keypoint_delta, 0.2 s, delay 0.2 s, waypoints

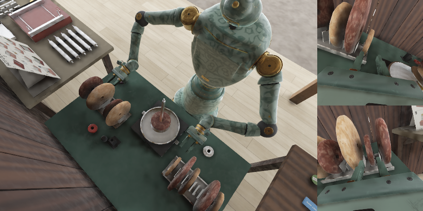R -292 941 594, -68 12 -72, -72 1 69, 36. L 172 938 184, -67 18 -72, -74 -19 65, 36. Base. Camera 1018, 3 90 43, 100 -3 0

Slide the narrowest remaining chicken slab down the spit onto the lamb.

R500499500501501500501502500 L504514486500497500499478496 B500500499
